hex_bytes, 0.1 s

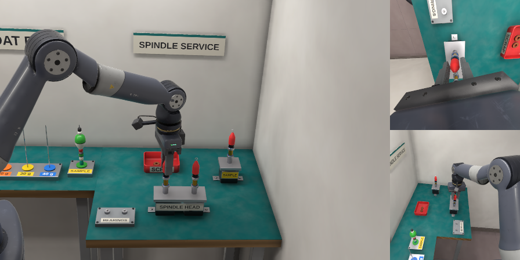R -37 768 1189, -1 100 0, -31 0 95, 28. Base. Camera 921, 3 48 88, 100 -6 0

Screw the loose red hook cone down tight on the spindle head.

7FF7F68077FE7FE7F4FFF800800800
